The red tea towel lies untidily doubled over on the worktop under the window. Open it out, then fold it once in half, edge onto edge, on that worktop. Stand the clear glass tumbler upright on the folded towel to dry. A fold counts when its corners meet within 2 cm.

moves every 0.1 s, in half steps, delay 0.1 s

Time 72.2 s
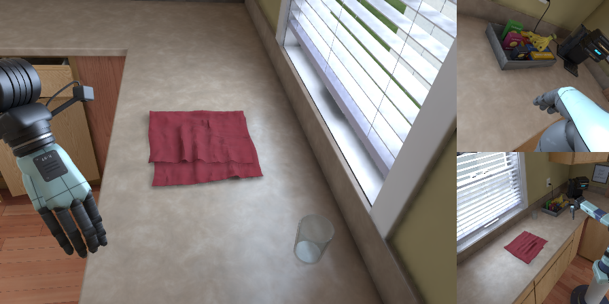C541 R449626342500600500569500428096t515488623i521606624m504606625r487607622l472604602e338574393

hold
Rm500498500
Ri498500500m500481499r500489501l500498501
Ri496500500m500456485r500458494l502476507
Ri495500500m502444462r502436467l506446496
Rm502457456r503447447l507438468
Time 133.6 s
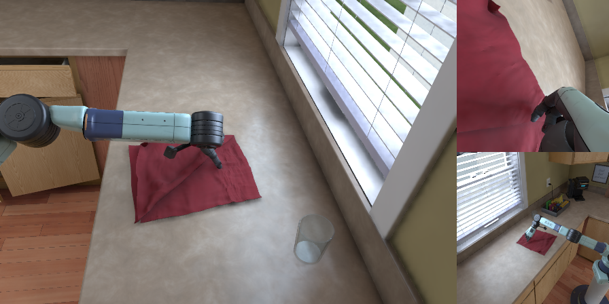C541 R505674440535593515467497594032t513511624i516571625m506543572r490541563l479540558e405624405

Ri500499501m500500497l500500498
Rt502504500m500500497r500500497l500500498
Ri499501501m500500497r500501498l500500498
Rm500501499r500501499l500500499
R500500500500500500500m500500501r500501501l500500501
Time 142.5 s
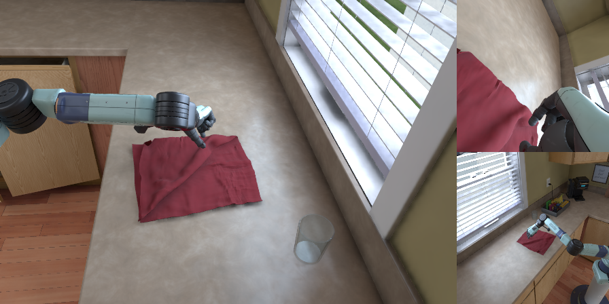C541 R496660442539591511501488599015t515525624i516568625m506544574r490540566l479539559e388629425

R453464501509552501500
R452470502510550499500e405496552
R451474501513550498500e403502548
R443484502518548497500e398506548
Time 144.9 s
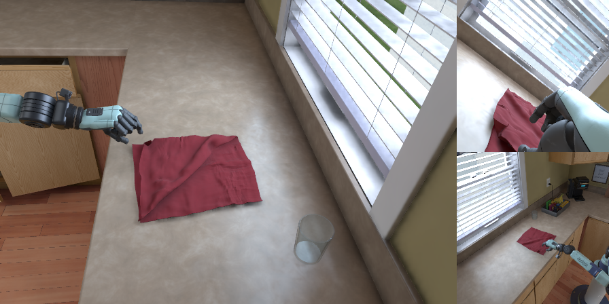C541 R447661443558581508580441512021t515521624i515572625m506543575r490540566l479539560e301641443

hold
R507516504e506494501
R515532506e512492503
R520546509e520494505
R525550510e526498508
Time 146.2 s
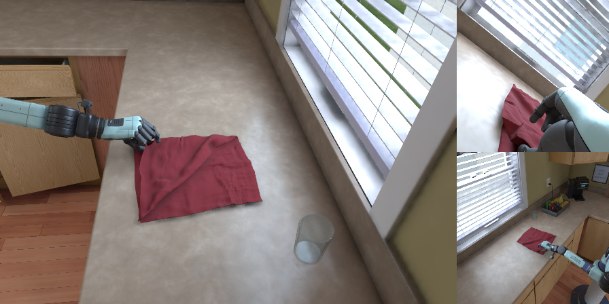C541 R459670446558581508580442512021t515521624i515572625m506543575r490540566l479539560e313636445

R500504500r500501500e502500501
R496506500t500503501i500498501r500500501e497496498
R493506500500500500500t500503500i500496500m500500501e495496497
R493504500t500502500i500498500l500499500e494498499
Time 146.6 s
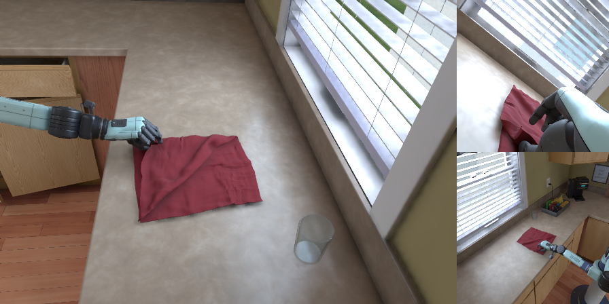C541 R461671446558581509580441513014t515527624i515568625m506543574r490541566l479540560e315635446

R493504500t500507498i500492498m500500499r500500498l500500498
R494504499t500504500i500495500m500501500r500500499l500499500
R494506499
R494506499t500501501i500498501m500500501r500500501l500500501
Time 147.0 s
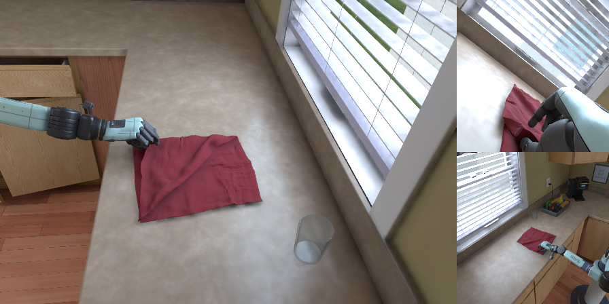C541 R459672447558581509580441512006t515532624i516562625m506543573r490540565l479539559e314635445

R494506499t500503500i501496500
R494504499t500504500i501495500
R494504499t500504500i501495500
Rt500504500i500496500
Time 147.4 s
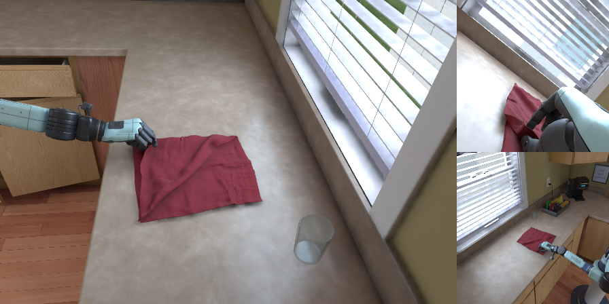C541 R459673446558581509580441512001t515535624i516558625m506544574r490540566l478539560e313637446

Rt500504500i500495500
Rt499504500i500495500
Rt500504500i501495499
Rt500505500i501494498
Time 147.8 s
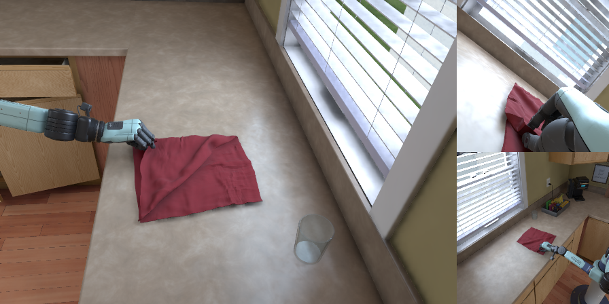C541 R458673446558581509580441512000t515539624i516554626m506544574r490540566l478539560e312637446

Rt500507499i501493498
Rt500506499i500497499
Rt501510497i502491497m500500499r500500499l501500499
Rt502516494i503485494m500500497r500500497l501500497
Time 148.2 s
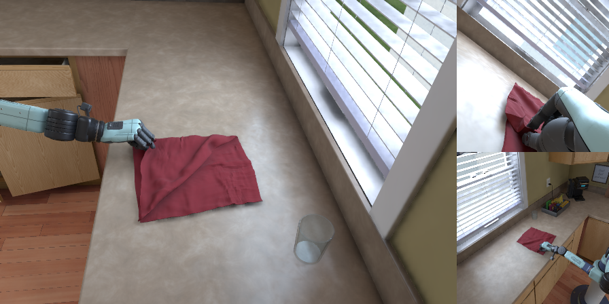C541 R458673446558581509580441512000t515540625i516554626m506544574r490540566l478539560e312637445

Rt502519492i503481492
Rm500500497r500500497
Rm500500497r500500497l501500497
Ri498482493m500500497
Rt503515494m500500497r500500497
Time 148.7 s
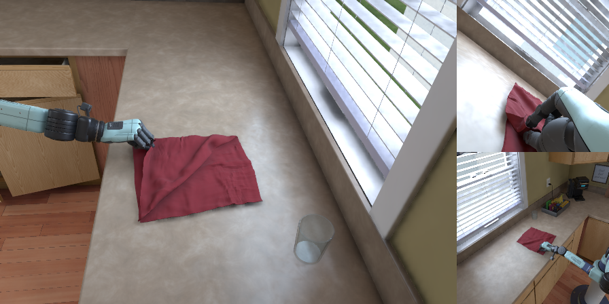C541 R458673446558581509580441512000t514543624i522551626m506544571r490540562l479539556e312637445

R501494498501502505500m500500497r500500497l500500498
R506482497501504510500t505516494m500500497l500500498
R509478492503508515500i499484493m500500497r500501497l500500498
R513476489502510517500t505517495m500500497l500501498
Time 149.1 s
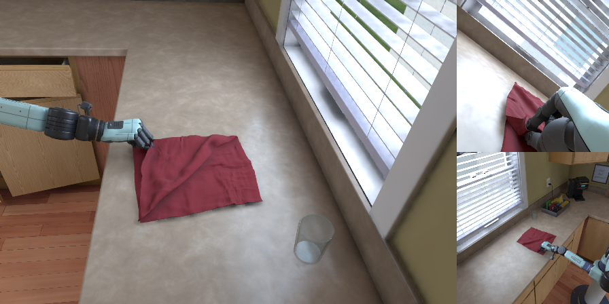C541 R458672446557582509581443512000t512543624i521550625m507544567r490540559l479539553e313632444

R517474491503508515500
R520484489501508514500m500501498r499501499
R518478492501506514500t507516494l500501499e609308344
R516462496503508515500r499501499e623314312
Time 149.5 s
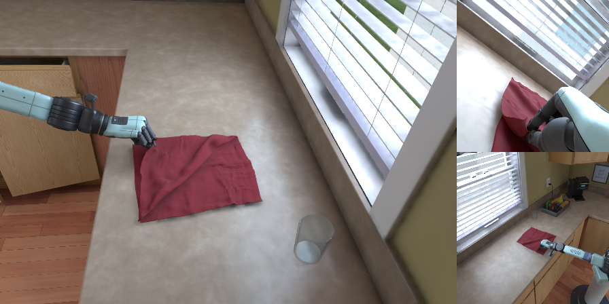C541 R460669444549587507586450507000t509544624i518551626m507544564r490541557l479540552e322606432

R518444497503510518500r500502499e618350312
R516444493502510517500l500501500e592400350
R510460494501506514500e556448408
hold
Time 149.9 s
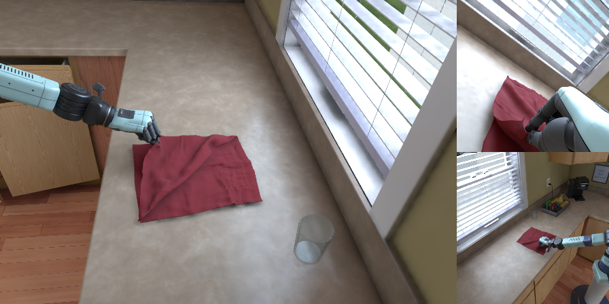C541 R463664443542591505591458502000t509544624i517551626m507545563r490542556l478541551e340581406

hold
hold
hold
hold
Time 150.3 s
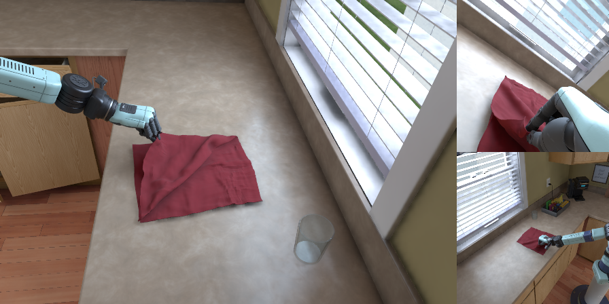C541 R464661443539592505592461501000t509544624i517551626m507545563r490543556l478542551e343578400

R505498496500492496500e487506515
R509494492499484490500e470518536
R514490487499474486500e448540574
R515490486498468483500e428582625
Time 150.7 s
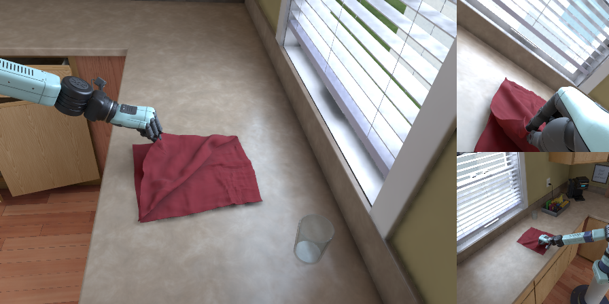C541 R465661442541591507591459505000t509544624i517551626m507545563r490543556l478542551e341579402

R514482483498464483500e429620655
R517470482499462481500e450630647
R521464484498470487500
R525464485498486499500
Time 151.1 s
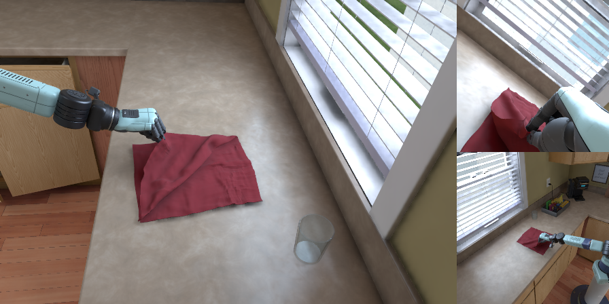C541 R468659439547587514584451522000t509544624i517551626m507545563r490543556l478542551e332593422

R527470486496502511500e535454451
R532468484495512516500e541438434
R534464485496516519500e534468464
R539460481495520520500e530514513
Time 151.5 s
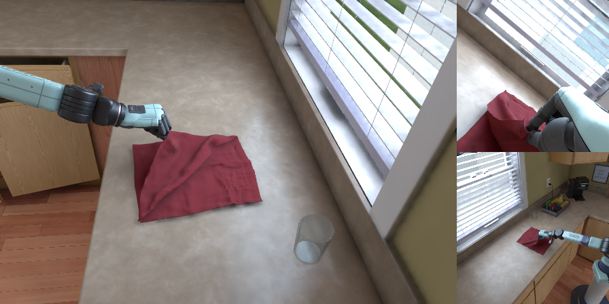C541 R472654437542590513587456524000t509544624i517551626m507545563r490543556l478542551e335592421

R540462479496524523500
R543468474498532524500
R543472474500540523500
R543474474503544523500
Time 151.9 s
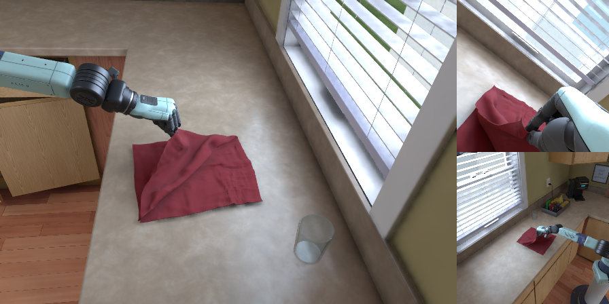C541 R478648434532594506594467513000t509544624i517551626m507545563r490543556l478542551e340596425

R542478476505546519500
R542478476506546517500
R542480476506546517500
R544480477508546518500
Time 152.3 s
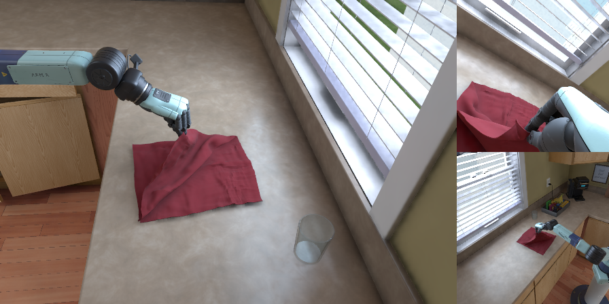C541 R484645430523597502597477489000t509544624i517551626m507545563r490543556l478542551e349609434

R546486473509548517500
R550500469511548513500
R556516463511548509500
R564534458514546504500
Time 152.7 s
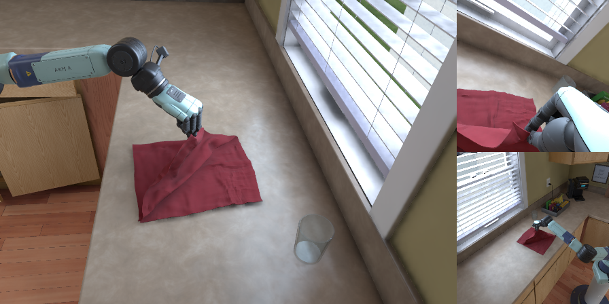C541 R491643426515599502592487464000t509544624i517551626m507545563r490543556l478542551e362617434

R567544456513546501500
R569550452514546499500
R568552454514546499500
R567552453515546497500
